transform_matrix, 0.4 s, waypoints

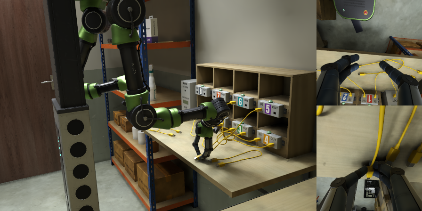R 399 -197 881, -19 -5 -98, 21 -98 1, 4, tips 0 -10 143, 12 9 146, -12 12 147. L 281 211 983, 25 -1 -97, 0 100 -1, 46, tips 0 32 146, 12 -31 147, -12 -31 146. Base. Camera -247 -1193 1402, 40 89 -23, 91 -42 -5
right matrix: 0.959 0.213 -0.186 0.399 0.207 -0.977 -0.050 -0.197 -0.193 0.010 -0.981 0.881; gripper: 0.004; thumb: 0.000 -0.010 0.143; index: 0.012 0.009 0.146; middle: -0.012 0.012 0.147
left matrix: -0.968 0.000 0.252 0.281 -0.001 1.000 -0.006 0.211 -0.252 -0.007 -0.968 0.983; gripper: 0.046; thumb: 0.000 0.032 0.146; index: 0.012 -0.031 0.147; middle: -0.012 -0.031 0.146
base: 0.000 0.000 0.000

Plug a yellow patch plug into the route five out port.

right matrix: 0.975 0.222 -0.015 0.398 0.222 -0.974 -0.039 -0.197 -0.024 0.035 -0.999 0.897; gripper: 0.000; thumb: 0.000 0.008 0.134; index: 0.012 -0.007 0.138; middle: -0.012 -0.007 0.138
left matrix: -0.968 0.000 0.252 0.281 -0.002 1.000 -0.007 0.211 -0.252 -0.007 -0.968 0.983; index: 0.012 -0.031 0.146; middle: -0.012 -0.032 0.147
